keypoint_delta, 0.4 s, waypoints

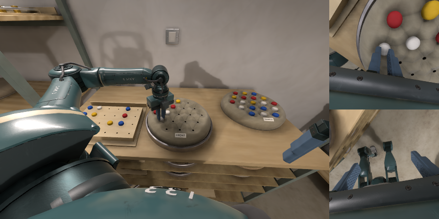R 288 202 68, 0 100 0, 80 0 -59, 110. L -18 373 390, -1 100 -1, 86 1 51, 14. Base. Head 36 40. Camera 474, 0 64 77, 100 0 0

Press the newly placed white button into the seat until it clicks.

L500520500500501500499501500 B500500500
